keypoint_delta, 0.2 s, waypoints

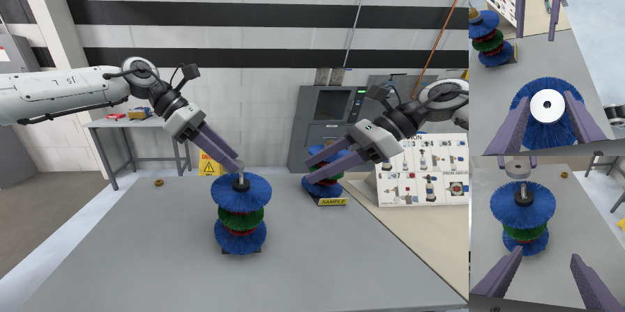R 207 216 365, -66 71 24, 34 0 94, 78. L -5 180 349, 70 71 0, 1 -1 -100, 55. Base. Camera 468, 0 43 90, 100 0 0

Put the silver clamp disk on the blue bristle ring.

R500500500500499500499499500 L517506507502498512502498492 B500500500
